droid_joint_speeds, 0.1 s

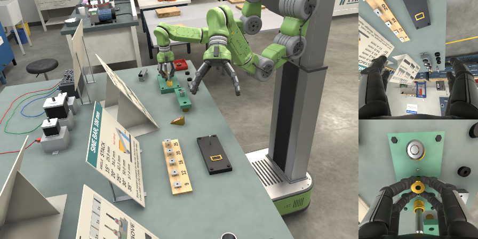R joints 7 0 70 34 132 131 -49, 554 -259 58, 0 -1 -100, -99 11 0, 6, tips 19 -11 146, 18 11 146, -18 10 147, -18 -11 147. L joints 14 10 50 88 86 151 54, 535 435 285, 30 57 -77, -88 47 0, 126, tips 18 74 147, 18 -74 147, -18 -74 147, -18 74 147. Torso joints 757. Base. Camera 851 1256 737, -18 -82 -54, -96 27 -8

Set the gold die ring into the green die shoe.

[0.00, 0.00, -0.03, 0.01, 0.02, -0.03, 0.02, 1.00, 0.000, 0.000, 0.000, 0.000, 0.000, 0.000, 0.000, 0.000, 0.000, 0.000, 0.000, 0.000, 0.00, 0.00, 0.00, 0.00, 0.00, 0.00, 0.00, 0.00, 0.000, 0.000, 0.000, 0.000, 0.000, 0.000, 0.000, 0.000, 0.000, 0.000, 0.000, 0.000, 0.000, 0.000, 0.000, 0.00]
